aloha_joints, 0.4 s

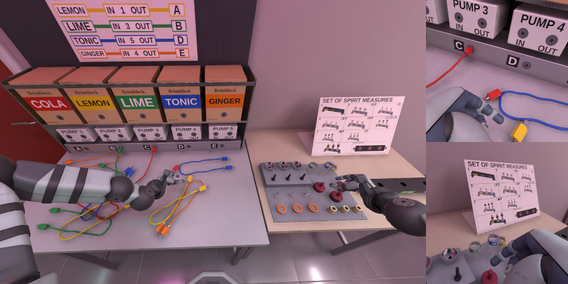R joints 136 112 66 138 73 30 -3, 407 -411 187, 52 37 -77, 58 -82 -1, 16, tips 12 19 104, 13 60 106, 5 37 62, -8 34 56. L joints 114 46 35 131 16 48 30, 482 139 86, 36 -70 -62, -73 -62 27, 16, tips 13 -19 105, 13 -60 105, 5 -36 62, -9 -34 56. Torso joints 812. Base. Head 0 45. Camera 134 -1 648, 71 0 -71, 0 -100 0
[1.998, 0.794, 0.615, 2.279, 0.282, 0.839, 0.524, 0.20, 0.013, -0.019, 0.105, 0.013, -0.060, 0.105, 0.005, -0.036, 0.062, -0.009, -0.034, 0.056, 2.377, 1.959, 1.153, 2.401, 1.280, 0.520, -0.060, 0.20, 0.012, 0.019, 0.104, 0.013, 0.060, 0.106, 0.005, 0.037, 0.062, -0.008, 0.034, 0.056, 0.812, 0.000, 0.000, 0.000, 0.001, 0.785]

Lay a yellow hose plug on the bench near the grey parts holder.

[1.849, 0.836, 0.563, 2.277, -0.110, 0.743, -0.039, 0.21, 0.013, -0.019, 0.105, 0.013, -0.060, 0.105, 0.005, -0.037, 0.061, -0.009, -0.034, 0.056, 2.377, 1.958, 1.152, 2.401, 1.279, 0.520, -0.060, 0.20, 0.012, 0.019, 0.104, 0.012, 0.059, 0.105, 0.005, 0.037, 0.063, -0.009, 0.034, 0.056, 0.813, 0.000, 0.000, 0.000, 0.001, 0.785]
